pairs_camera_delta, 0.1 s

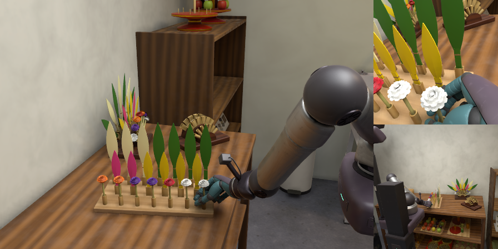R 35 220 1054, -73 63 27, 4 -36 93, 2, tips 16 38 124, 22 56 124, 5 54 122, -10 40 66, -21 39 60. Base. Camera 619, -1 -94 -35

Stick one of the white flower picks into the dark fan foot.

position x=-3 y=+0 z=-2 rotation rx=+0.1 ry=+1.2 rz=+0.4 grip=+39 thumb thumb_x=-1 thumb_y=-18 thumb_z=+1 index index_x=+2 index_y=+17 index_z=+2 middle middle_x=+2 middle_y=+24 middle_z=+5 little little_x=+0 little_y=+0 little_z=+0 | base forward=+0 left=+0 turn_left=+0.0
